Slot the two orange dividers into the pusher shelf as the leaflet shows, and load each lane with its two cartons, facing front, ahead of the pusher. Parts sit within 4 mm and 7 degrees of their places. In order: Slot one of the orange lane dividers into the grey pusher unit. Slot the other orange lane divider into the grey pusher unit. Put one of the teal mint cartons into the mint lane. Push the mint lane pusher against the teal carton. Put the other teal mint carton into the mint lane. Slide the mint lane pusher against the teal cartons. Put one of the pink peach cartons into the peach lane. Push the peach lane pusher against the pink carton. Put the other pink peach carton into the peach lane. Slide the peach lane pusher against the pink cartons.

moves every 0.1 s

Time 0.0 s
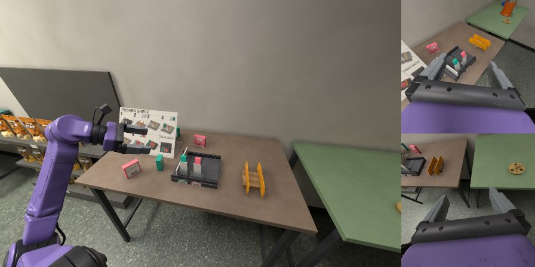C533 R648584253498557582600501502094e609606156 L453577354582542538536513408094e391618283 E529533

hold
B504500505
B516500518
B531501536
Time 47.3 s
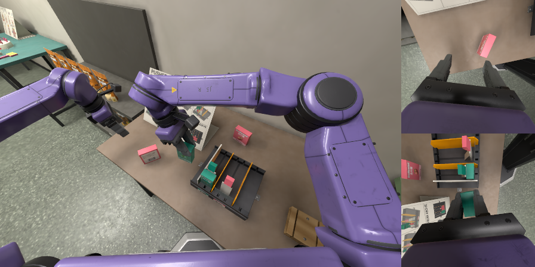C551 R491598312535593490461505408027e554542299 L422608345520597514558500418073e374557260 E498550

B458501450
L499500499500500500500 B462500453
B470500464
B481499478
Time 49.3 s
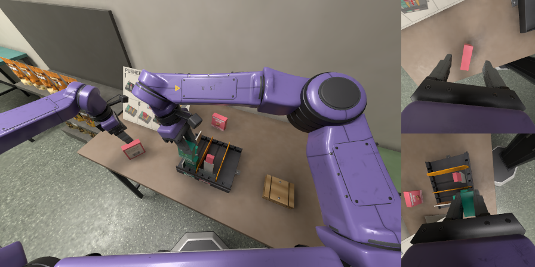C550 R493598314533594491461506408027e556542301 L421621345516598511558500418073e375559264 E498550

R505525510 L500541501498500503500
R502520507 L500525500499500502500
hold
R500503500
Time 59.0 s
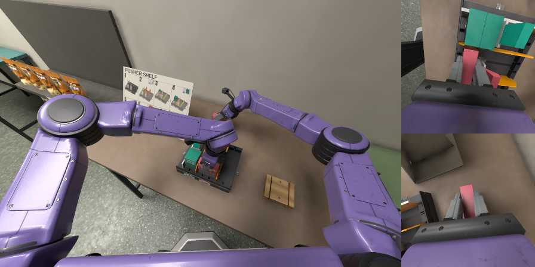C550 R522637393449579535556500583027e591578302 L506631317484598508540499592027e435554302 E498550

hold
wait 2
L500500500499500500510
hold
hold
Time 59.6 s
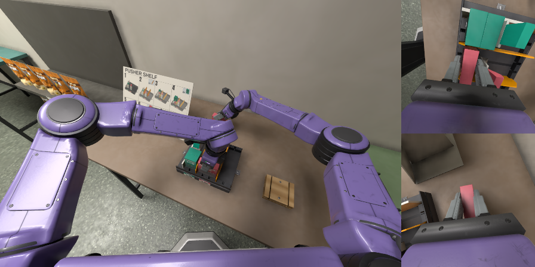C550 R522637393449579535556500583027e591578302 L506631316484599507540500592037e435554302 E498550

hold
L501494501
L501482501
L500470500
L498464497
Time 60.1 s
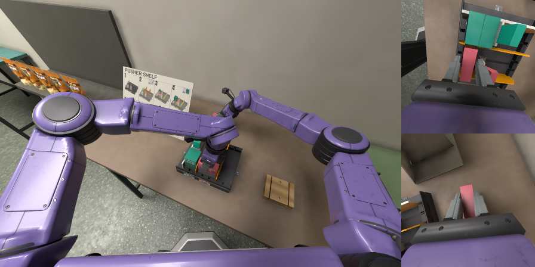C550 R522637393449579535556500583027e591578302 L506628316484599507540500592037e434551301 E498550

L496464494
L494465494
R499496497 L487467497501502502500
R498486492 L479467502501504503500
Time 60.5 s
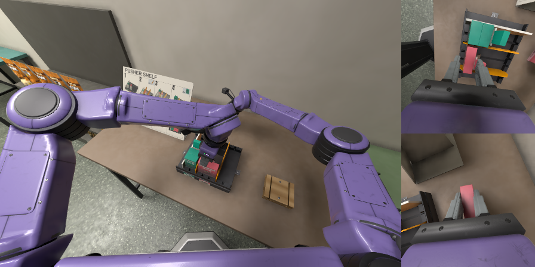C550 R522636393449579535556500583027e591578302 L504615315484598507540500592037e431545298 E498550

R495472483 L465466507503508506533
R491460471 L449462510504513509500
R488453459 L435460512507518512500
R485450449500499499500 L426461513509523514500
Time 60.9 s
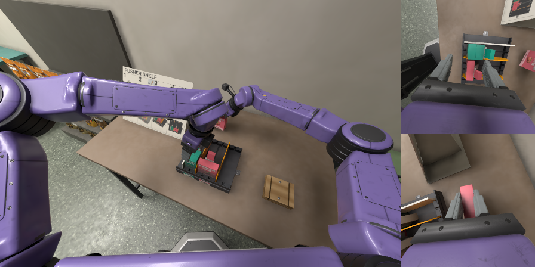C551 R520626385449579535557500583027e597571299 L489603318478596514552499585070e421536291 E498550

R483449443499498499500 L421464513511526515500
R482449439499497499500 L419466513513527515500
R482451436499497499500 L420469512513525514500
R481452433499497498500 L423472510513523512500
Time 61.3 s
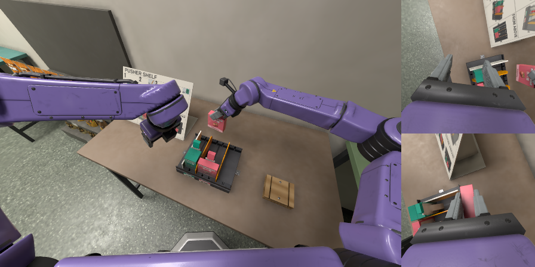C551 R514609366449579534555499584027e605561292 L463591323471589535575499566070e401528275 E498550

R480455431499496497500 L433477507510518510500
R479458428499494496500 L447483504507511506500
R479466425499493496500 L465489503
R479475422499492495500 L481495502501502502500
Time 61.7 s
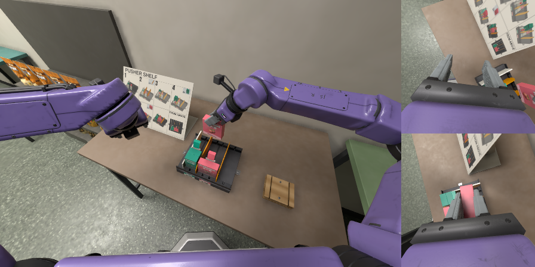C550 R509596345450581532551498586027e610552286 L445585325471583548585499553070e386532260 E498550

R481488424499492495500 L493498501
R483501431500492495500
R487511445500493496500
R491517462
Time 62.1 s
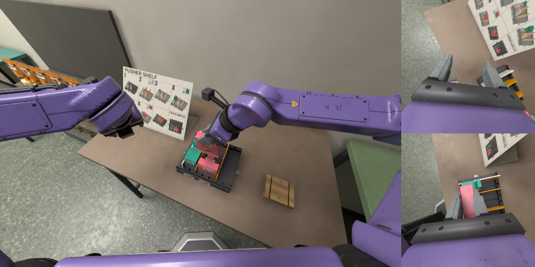C550 R502593319453584527543495590027e609547284 L442584325470582549585500552070e384533258 E498550

R495522478499497498500
R497527490
R499525496
R500517498
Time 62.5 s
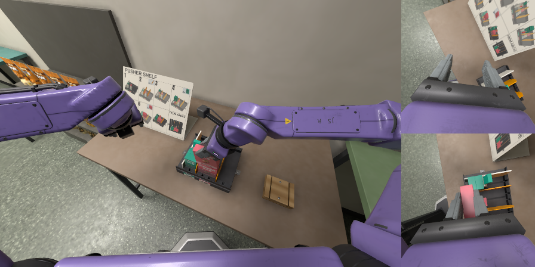C551 R500601313453585525540495591027e608549285 L442584325470582549585500552070e385533258 E498550

hold
hold
hold
hold
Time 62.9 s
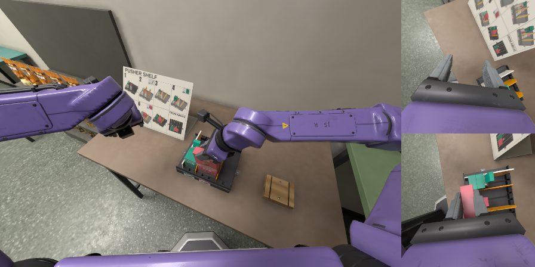C550 R500603313453585525540495591027e608549286 L442584325470582549585500552070e385533258 E498550

R504501510501500500500
R509503520
R513504529502500500500
R515506532502500499500
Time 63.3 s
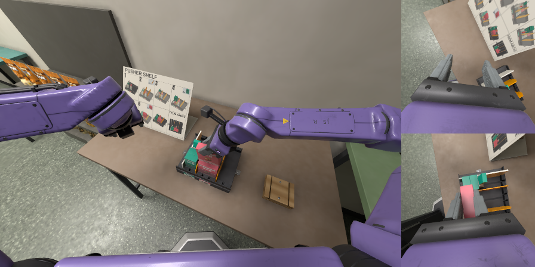C550 R503604320453584526540494592027e610551285 L442584325470582549585500552070e385533258 E498550

R514509531
R512514527502500499500
R508521519502500499500
R504526509
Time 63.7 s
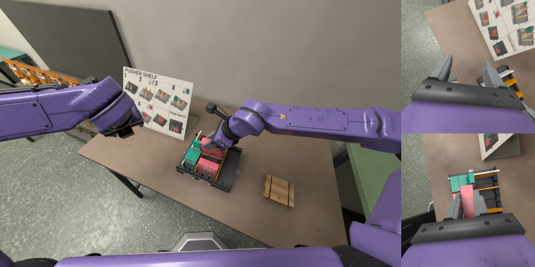C550 R507609328454584527539492592027e611553285 L442584325470582549585500552070e385533259 E498550

R501524505
R499518502
R500515501501500501500
R501515501501500502500
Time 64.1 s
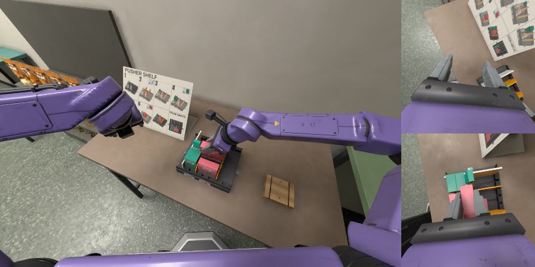C550 R506616328453584528540492591027e611556287 L442584325470582549585500552070e385533259 E498550

R503518501500500505500
R505522502499500507500
R506524502498500509500
R507526502497500508500
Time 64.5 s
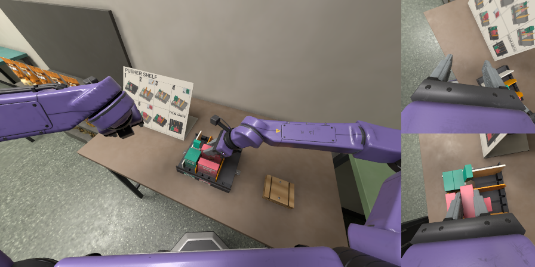C550 R508622329446580527540496592027e614561285 L442584325470582549585500552070e385533259 E498550

R506526501
R504522502498500503500
R501514501
hold
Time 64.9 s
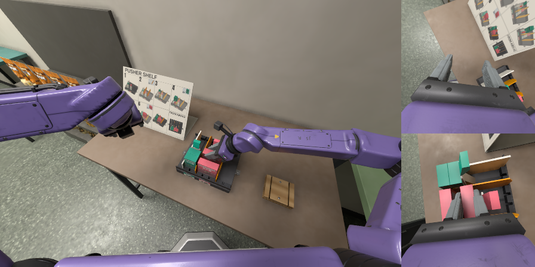C550 R509629329444579525540499592027e615565284 L442584325470582549585500552070e385533258 E498550

R500502501
hold
hold
R501501501500500500510
hold
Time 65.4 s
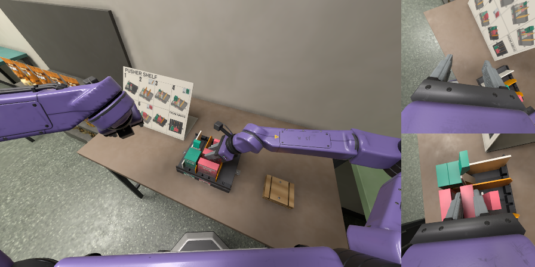C550 R509629329444579525540500592028e615566284 L442584325470582549585500552070e385533259 E498550

hold
hold
R500493500
R500481500
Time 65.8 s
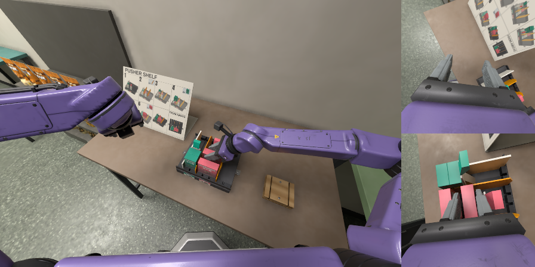C550 R509628329444579525540500592036e615566284 L442584325470582549585500552070e385533258 E498550

R498470497
R496466491
R493468484
R490471478
